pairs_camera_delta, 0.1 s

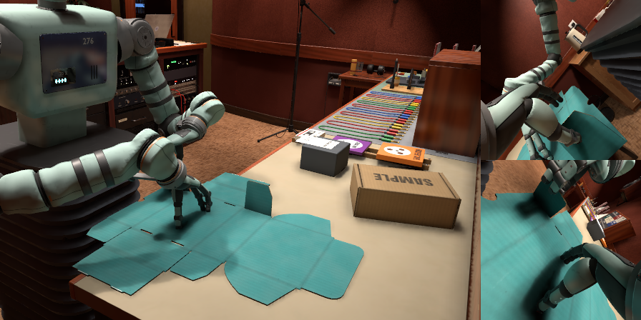R -108 123 896, 12 95 29, 54 -30 79, 80, tips 12 -7 104, 17 85 105, 4 85 105. L -175 27 984, -18 98 0, 48 9 88, 61, tips 12 -2 105, 18 -77 105, 3 -76 105. Base. Camera 1278, 4 -93 -36

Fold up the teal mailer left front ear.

R: position x=-1 y=+5 z=+2 rotation rx=-0.5 ry=+0.0 rz=+0.5 grip=-1 thumb thumb_x=+5 thumb_y=+2 thumb_z=+1 index index_x=+1 index_y=+0 index_z=+0 middle middle_x=+0 middle_y=+0 middle_z=+0 | L: position x=-12 y=+26 z=-12 rotation rx=+3.8 ry=+0.5 rz=-2.1 grip=-1 thumb thumb_x=+0 thumb_y=-1 thumb_z=+0 index index_x=+0 index_y=+0 index_z=+0 middle middle_x=+0 middle_y=+0 middle_z=+0 | base forward=+0 left=+0 turn_left=+0.0
